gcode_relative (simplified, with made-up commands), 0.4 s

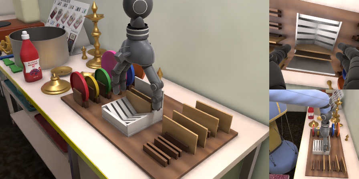R 710 4 92, 0 -1 -100, -59 81 0, 129, tips 0 -77 177, 15 74 178, -15 75 178. Camera 580 -655 471, 16 87 -47, 98 -18 0

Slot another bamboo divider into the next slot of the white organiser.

G91 G1 X25.9 Y-50.0 Z38.6 A0.0 B0.0 C0.0 S129.0
